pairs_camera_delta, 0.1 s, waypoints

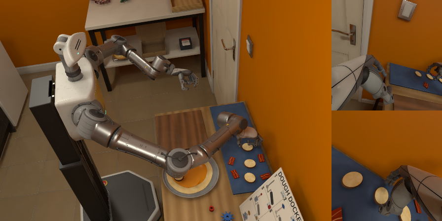R 413 169 1602, 12 71 69, 99 -10 -7, 63, tips 12 11 134, 26 91 135, 7 90 135, -11 43 71. L 147 -127 1816, 40 92 -7, -90 37 -23, 17, tips 16 -27 123, 18 -74 124, 7 -47 80, -11 -43 71. Base. Camera 1330, -12 -71 -70

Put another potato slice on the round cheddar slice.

R: position x=+1 y=+6 z=+6 grip=+1 thumb thumb_x=+0 thumb_y=+0 thumb_z=+0 index index_x=+0 index_y=+0 index_z=+0 middle middle_x=+0 middle_y=+0 middle_z=+0 ring ring_x=+0 ring_y=+0 ring_z=+0 | L: position x=-1 y=+0 z=+0 rotation rx=+0.2 ry=-0.1 rz=+0.1 grip=-1 thumb thumb_x=+0 thumb_y=+0 thumb_z=+0 index index_x=-1 index_y=+0 index_z=+0 middle middle_x=+0 middle_y=+0 middle_z=-1 ring ring_x=+0 ring_y=+0 ring_z=+0 | base forward=+0 left=-1 turn_left=+0.0
